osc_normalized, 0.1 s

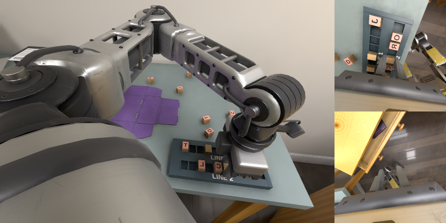R 270 -370 113, 0 0 -100, -68 -74 0, 34. L 295 111 34, 0 -1 -100, -68 -73 0, 21. Base. Head 54 46. Camera 87 65 385, 41 57 -72, 81 -58 0

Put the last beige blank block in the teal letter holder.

[0.000, 0.000, 0.000, 0.000, 0.000, 0.000, 0.39, 0.000, 0.000, 0.000, 0.004, 0.006, 0.000, 1.00, 0.000, 0.000, 0.000, 0.000, 0.000]
